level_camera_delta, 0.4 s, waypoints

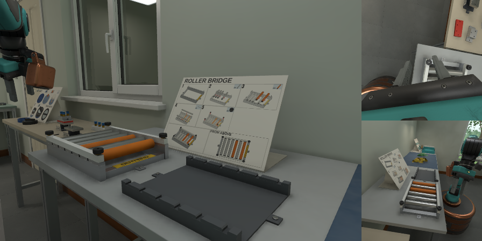R -510 35 757, -20 91 37, 34 -30 89, 51. Camera 248, 0 16 99, 100 1 0

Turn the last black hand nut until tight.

done
